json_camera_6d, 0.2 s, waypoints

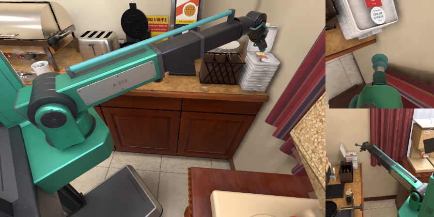R 487 -286 770, 62 32 71, 78 -33 -53, 40. Camera 1474, 0 -73 -68
{"arm": {"position": [0.487, -0.286, 0.770], "rotation": [-0.065, -0.888, 0.455, 0.780, -0.330, -0.532], "gripper": 0.040}}

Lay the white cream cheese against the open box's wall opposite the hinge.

{"arm": {"position": [0.482, -0.284, 0.764], "rotation": [-0.070, -0.891, 0.448, 0.774, -0.332, -0.539], "gripper": 0.040}}
